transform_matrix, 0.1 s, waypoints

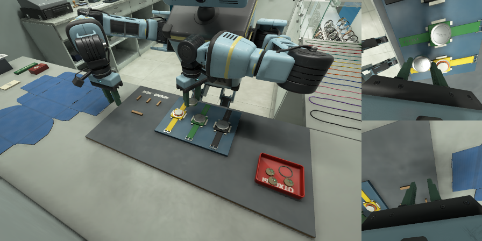R 532 -226 88, 0 1 -100, 0 -100 -1, 29. L 387 47 68, 0 0 -100, 91 -41 0, 46. Base. Camera 869 262 493, -61 -35 -71, -45 89 -5
right matrix: 1.000 0.004 -0.001 0.532 0.004 -1.000 0.006 -0.226 -0.001 -0.006 -1.000 0.088; gripper: 0.029
left matrix: 0.411 0.912 0.002 0.387 0.912 -0.411 0.001 0.047 0.002 0.002 -1.000 0.068; gripper: 0.046
base: 0.000 0.000 0.000

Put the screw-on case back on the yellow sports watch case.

right matrix: 1.000 0.010 -0.003 0.532 0.010 -1.000 0.004 -0.226 -0.003 -0.004 -1.000 0.088
left matrix: 0.185 0.983 -0.003 0.443 0.983 -0.185 0.003 0.013 0.002 -0.004 -1.000 0.079; gripper: 0.036
